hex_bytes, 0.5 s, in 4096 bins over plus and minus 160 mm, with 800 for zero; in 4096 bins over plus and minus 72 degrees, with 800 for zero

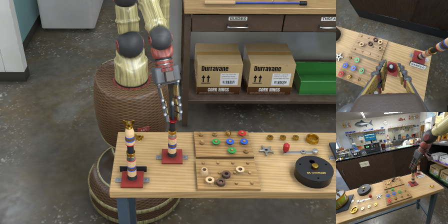R 18 950 1283, 15 89 -42, -94 0 -34, 30. Base. Camera 1153, 0 59 81, 100 0 0

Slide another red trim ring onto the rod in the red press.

7D77FB847800800800AAD800800800
